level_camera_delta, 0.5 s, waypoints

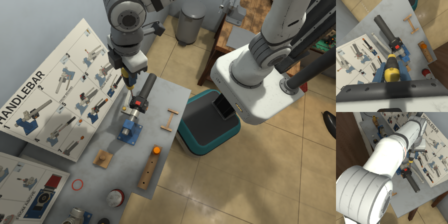R -57 470 302, -3 100 -4, 62 -1 -78, 31. Camera 745, 12 92 38, 99 -13 0

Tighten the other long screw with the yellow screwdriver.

R499501502503620500469
